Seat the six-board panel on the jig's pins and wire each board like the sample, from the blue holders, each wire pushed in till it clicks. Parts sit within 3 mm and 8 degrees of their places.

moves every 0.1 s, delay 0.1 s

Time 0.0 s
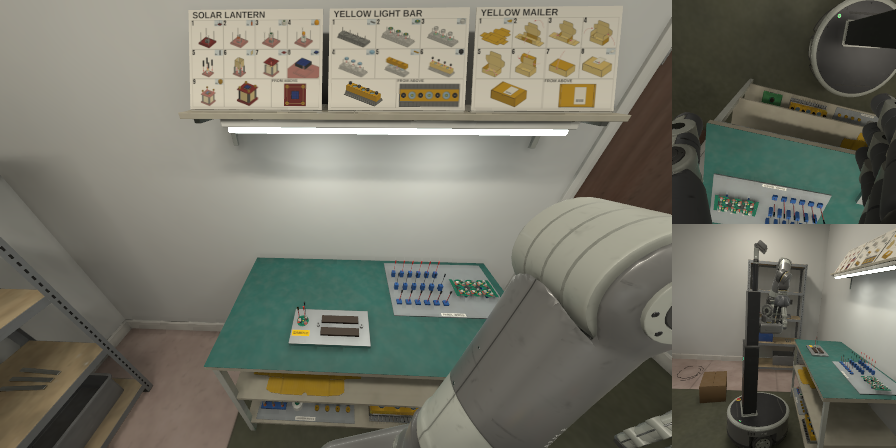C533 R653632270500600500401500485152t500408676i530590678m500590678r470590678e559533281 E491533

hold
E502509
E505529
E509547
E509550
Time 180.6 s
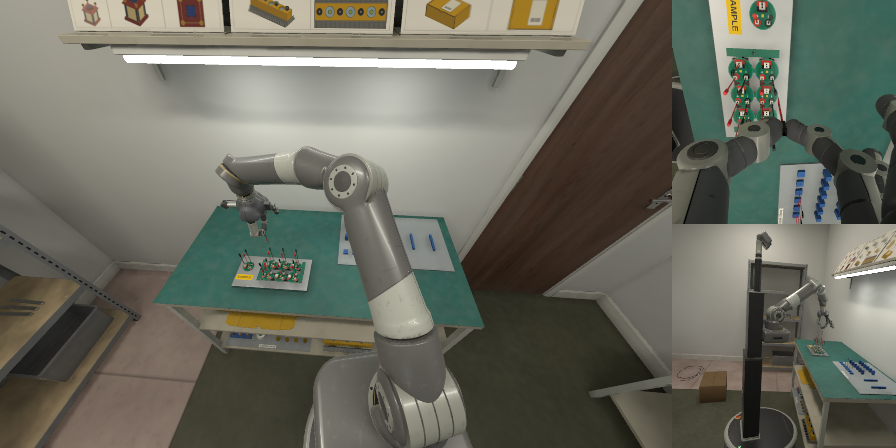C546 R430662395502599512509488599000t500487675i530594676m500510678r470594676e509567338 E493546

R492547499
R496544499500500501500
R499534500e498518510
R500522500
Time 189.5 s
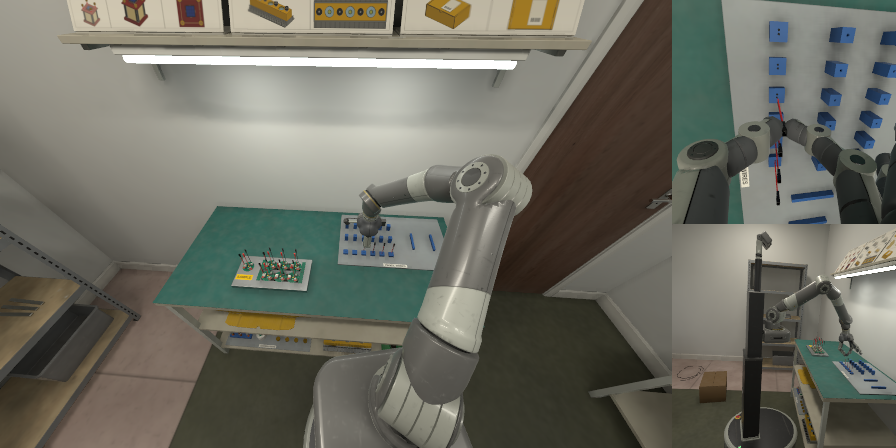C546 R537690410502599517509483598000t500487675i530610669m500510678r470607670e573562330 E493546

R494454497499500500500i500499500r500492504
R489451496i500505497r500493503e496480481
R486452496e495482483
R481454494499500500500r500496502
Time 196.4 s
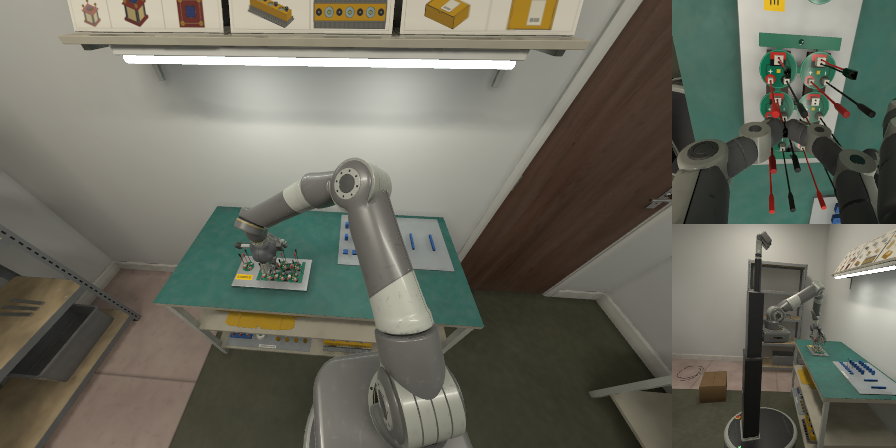C546 R438691378501599511508489599000t500489674i530604673m500510677r470595676e515568341 E493546

hold
hold
R501505500t500510496i500502499m500481492
R501501500t500499500i500501500m500499500
R501500500t500499500m500501500
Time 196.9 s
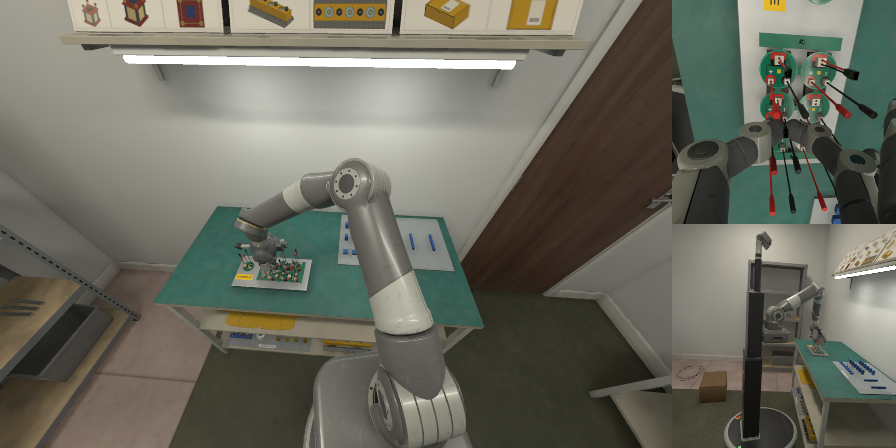C546 R439691378501599511508489599000t500489674i530605672m500510678r470594676e515568340 E493546

R501499500t500498500i500499500m500502500e503502503
R501497500t500497500m500503500
R501494501t500496500i500502499m500504500r500502499
R500488500m500503499
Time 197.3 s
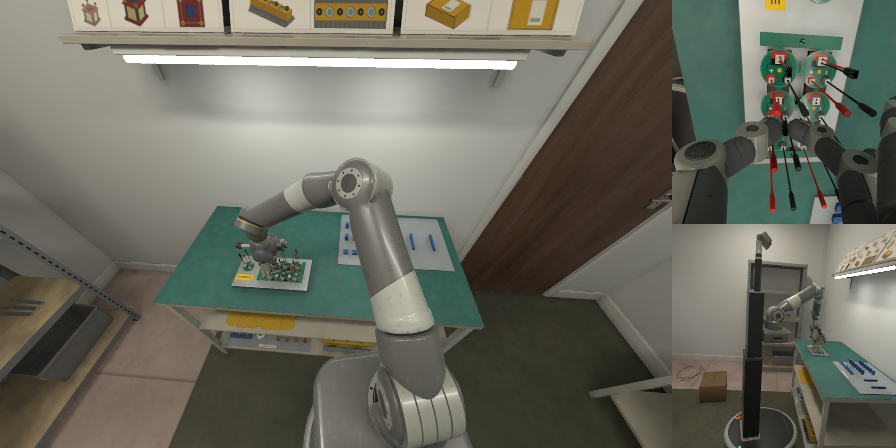C546 R439690378501599511508489599005t500485675i530600675m500514678r470594676e516568340 E493546

R500483500
R501475500i500509494m500501500r500512494
R504469501t500499501i500514490m500502501r500516491
R518471505t500498501i500511492r500520488
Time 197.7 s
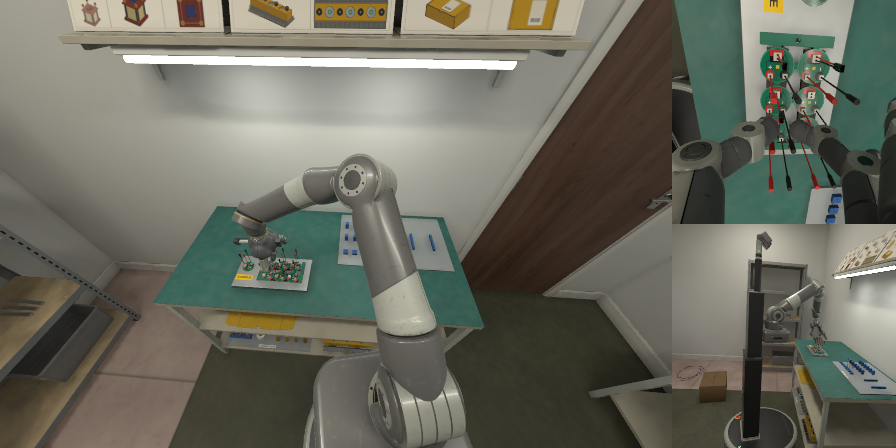C546 R439681378501599511508489599010t500483675i530606672m500516678r470602672e519562337 E493546

R534479510500500499500i500515488r500517488
R544492514i500512490r500513491e531488495
R547503515500500500500i500511491e533493498
R549508515501500500500t500499500r500504497e532495498
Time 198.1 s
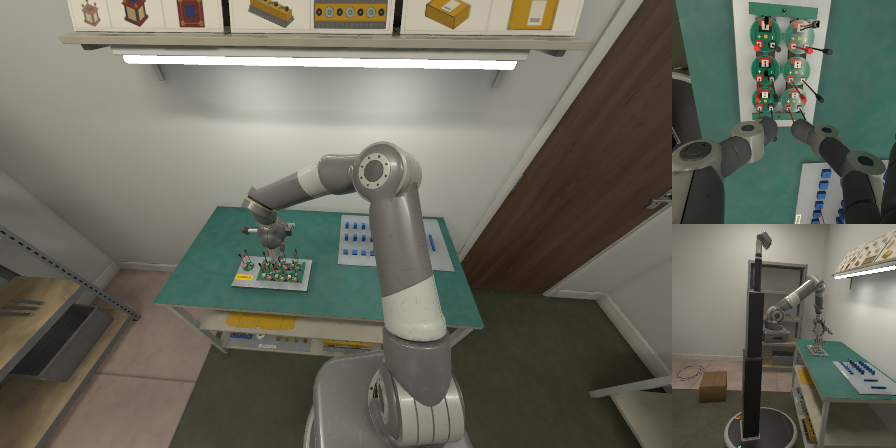C546 R455674382501599512508488599012t500481676i530617664m500517678r470622659e531556334 E493546

R549507514
R548507514i500504496
R548508515
R549508515i500504497e528499496
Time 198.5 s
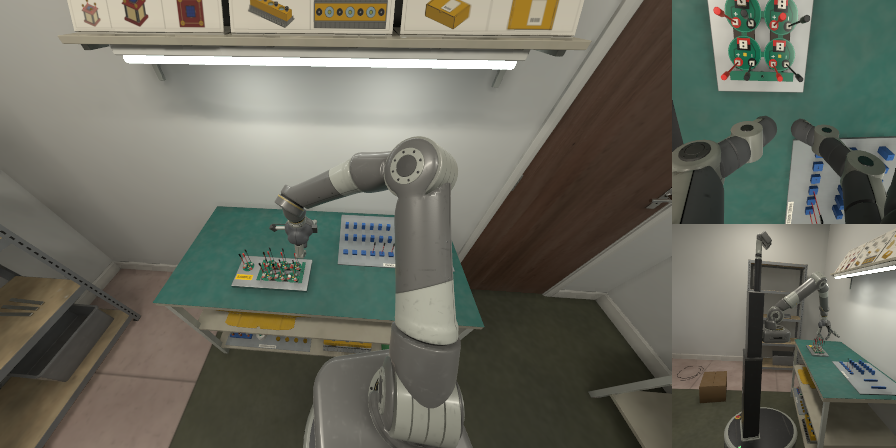C546 R474677388501599513508487599013t500481676i530622660m500517678r470625657e541554333 E493546

R549507515501500500500e528499495
R549507514i500503497e526500495
R549507514501501499500e525501495
R548507514e525502495
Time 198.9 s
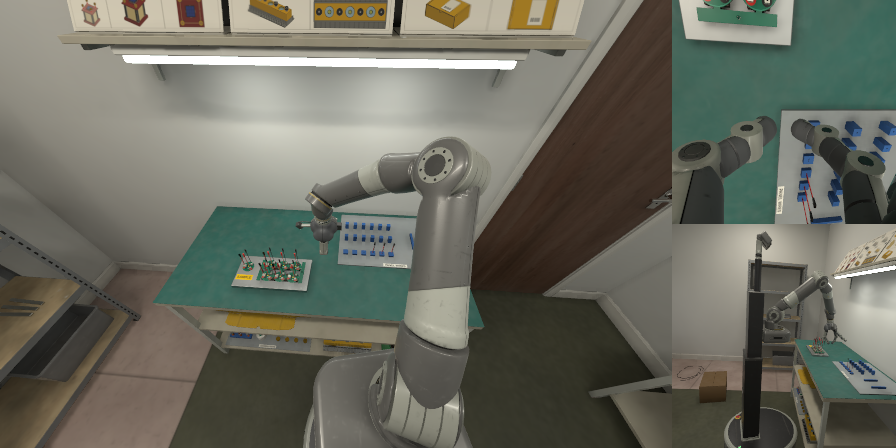C546 R498681395501599514508486599013t500481676i530624657m500517678r470625657e556554330 E493546

R548507514501500500500e525503495
R549507515e525504495
R548508514e524506496
R548508514501500499500e523507496
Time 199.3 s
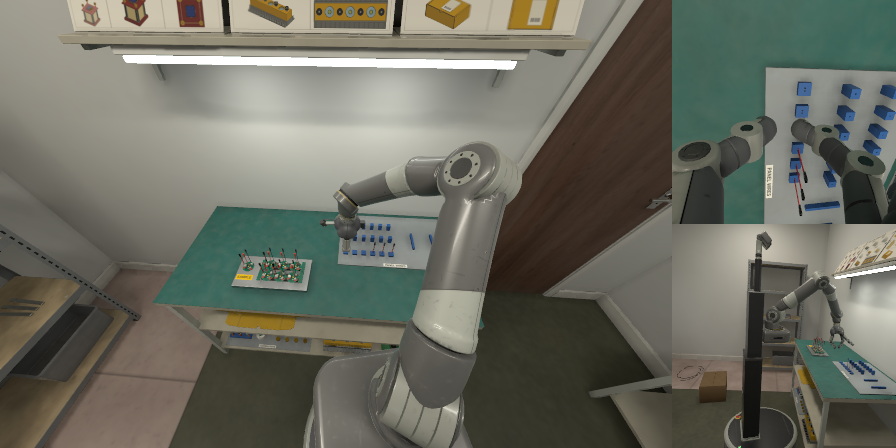C546 R520684401501599515508485599013t500481676i530624657m500517678r470625657e568556327 E493546

R548507515
R547506514
R542507512501500500500
R531507510
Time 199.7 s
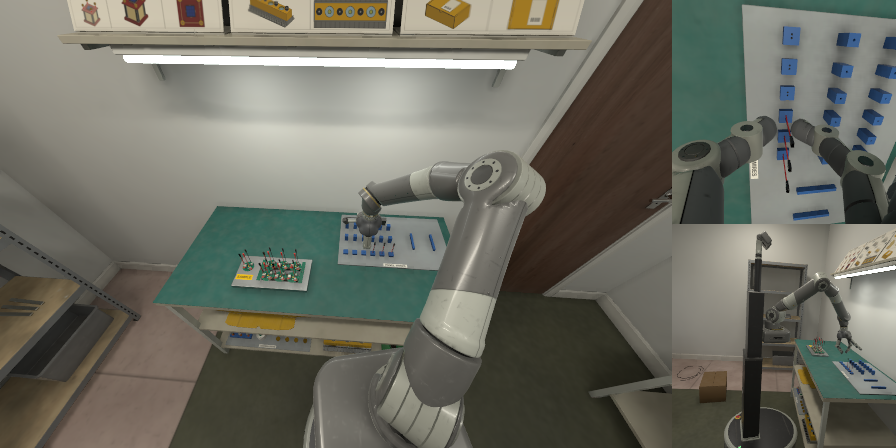C546 R541687407502599516508484598013t500481676i530624657m500517678r470625657e577560326 E493546

R520506506
R509503503
hold
R500500500
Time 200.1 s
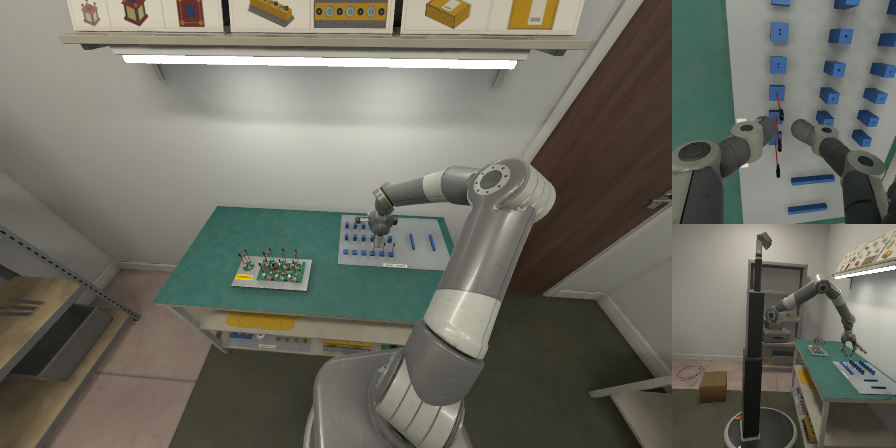C546 R548689409501599516508484598013t500481676i530624657m500517678r470625657e579561326 E493546

hold
hold
R499503500
R499507500
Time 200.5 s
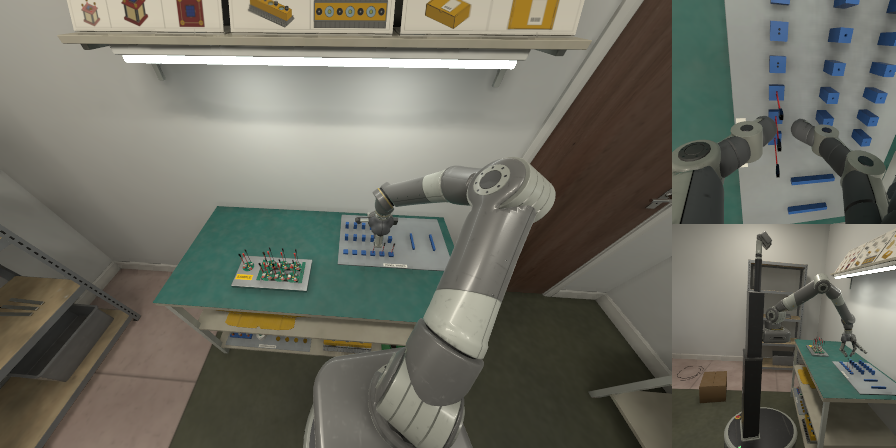C546 R548690409502599516508483598013t500481676i530624657m500517678r470625657e579561326 E493546

R500511500e503507505
R500514500501499500500e503508506
R500513501e500507505
R500510500t500504500m500495500e499506504
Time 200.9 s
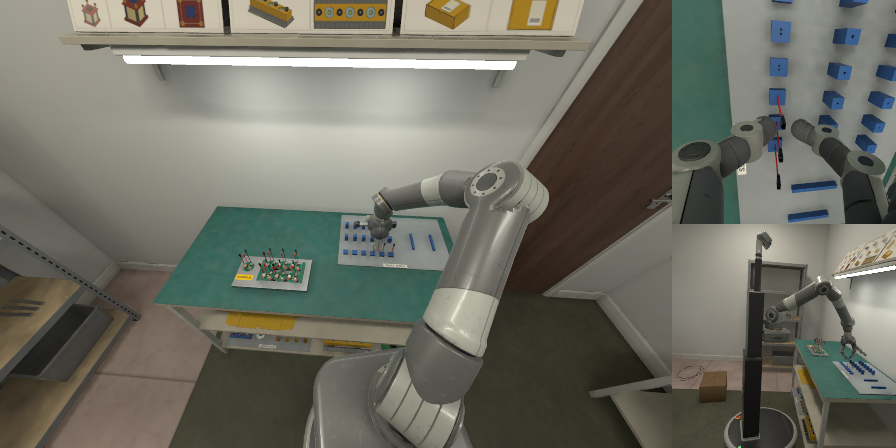C546 R548696409502599517507483598013t500481676i530624657m500517678r470625657e580565328 E493546

R499505500500501500500e499503503
R500501500500502500500t500504500m500494499e499500502
R500500500500502500500t500504500m500494499e499500501
Rt500504500m500495500
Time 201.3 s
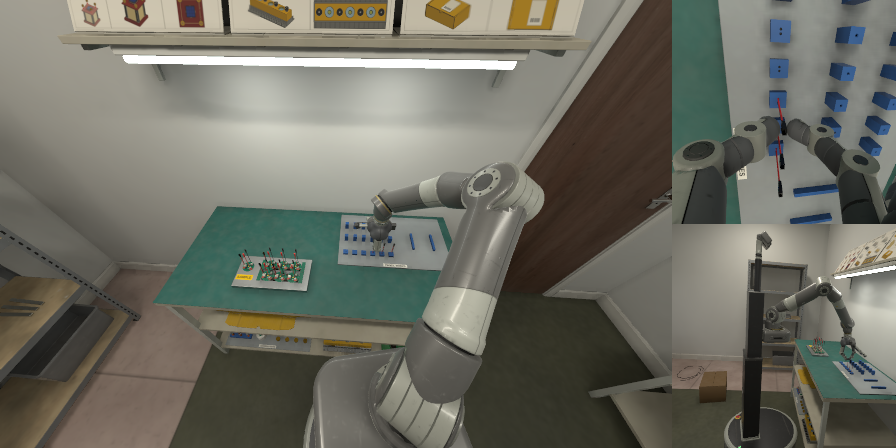C546 R548697409502599517509483598004t500484676i530624657m500512678r470625657e579566329 E493546

Rt500501500m500501500
Rt500503498i500498501m500494497r500499501
Rt500507497i500493506m500487494r500495504
Rt500510496i500493506m500482492r500491507
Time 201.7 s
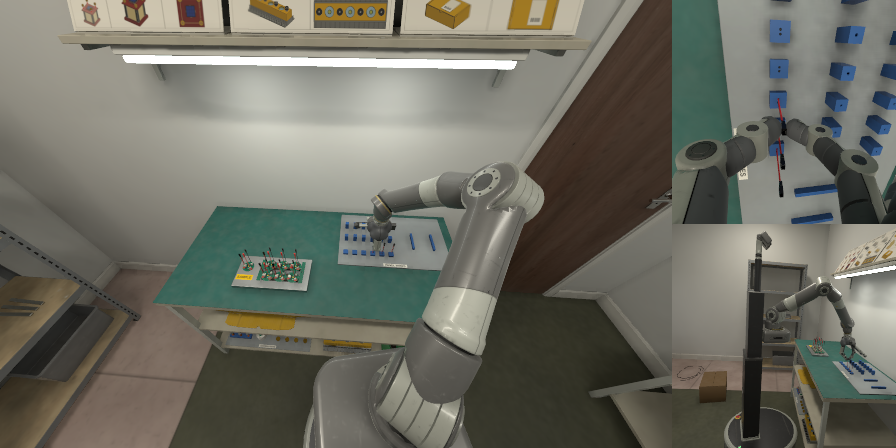C546 R548697409502599517509483598001t500486675i530623658m500511678r470624657e579565329 E493546

R500497500t500510496i500492506m500484493r500492506
R500495500i500492506m500484493r500492506
R500493499t500510496i500492506r500492505
R500491499i500492505r500492505
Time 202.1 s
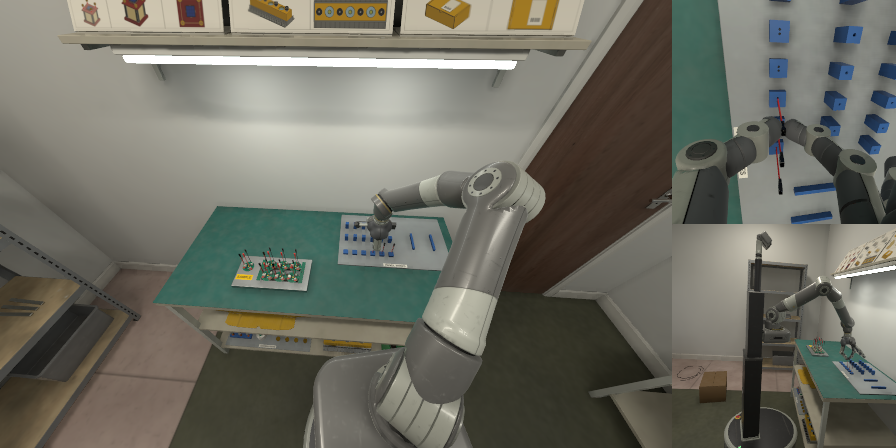C546 R548695409502599517509483598000t500486675i530612667m500509677r470612666e579564328 E493546

R499482500i500492505r500492505
R498473500i500492505r500492505
R496462499499500500500i500492505r500492505
R493454499i500491504r500492504e497481483
